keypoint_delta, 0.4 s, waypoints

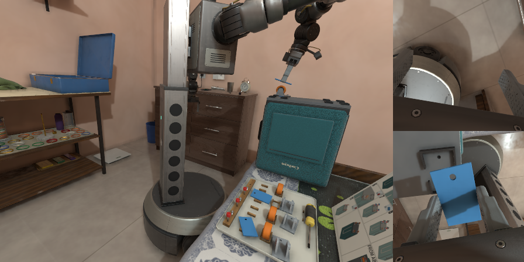R 416 -10 884, -25 97 6, -39 -5 -92, 45. L -27 286 1523, 0 100 -1, 95 0 32, 110. Base. Camera 959, 2 29 96, 100 -6 0

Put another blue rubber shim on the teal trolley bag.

R485540530553501491546511516 L500500500
